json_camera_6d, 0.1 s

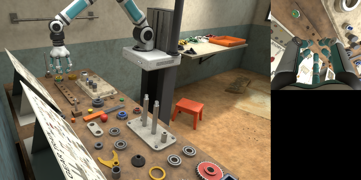R -429 -114 1151, 0 91 41, 59 34 -73, 36, tips 0 -26 146, 25 -8 146, 16 20 147, -15 21 147, -25 -7 146. Base. Camera 572, 4 -89 -45
{"arm": {"position": [-0.429, -0.114, 1.151], "rotation": [0.807, -0.244, 0.537, 0.590, 0.336, -0.734], "gripper": 0.036, "thumb": [0.000, -0.026, 0.146], "index": [0.025, -0.008, 0.146], "middle": [0.016, 0.020, 0.147], "ring": [-0.015, 0.021, 0.147], "little": [-0.025, -0.007, 0.146]}, "base": [0.000, 0.000, 0.000]}

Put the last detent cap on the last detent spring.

{"arm": {"position": [-0.429, -0.114, 1.151], "rotation": [0.807, -0.244, 0.537, 0.590, 0.336, -0.734], "gripper": 0.036, "thumb": [0.000, -0.026, 0.146], "index": [0.024, -0.008, 0.147], "middle": [0.017, 0.020, 0.146], "ring": [-0.015, 0.021, 0.147], "little": [-0.024, -0.008, 0.146]}, "base": [0.007, -0.005, 0.017]}
